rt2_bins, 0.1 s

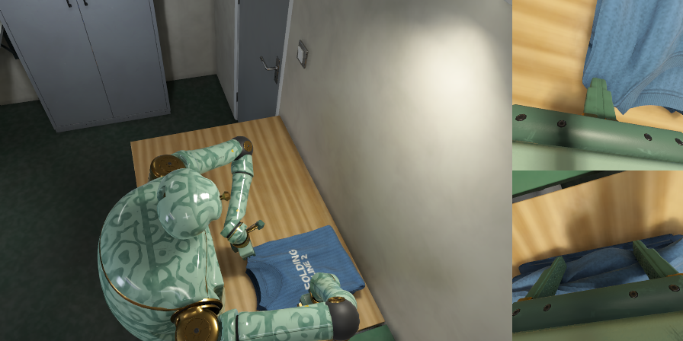R 435 -146 66, 0 0 -100, -100 0 0, 100. L 291 122 75, 34 1 -94, 1 -100 0, 0. Base. Camera 37 -512 1381, 23 59 -77, 95 -30 5

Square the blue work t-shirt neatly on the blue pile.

0 128 128 128 128 128 128 23 128 128 128 128 128 128 254 128 128 128
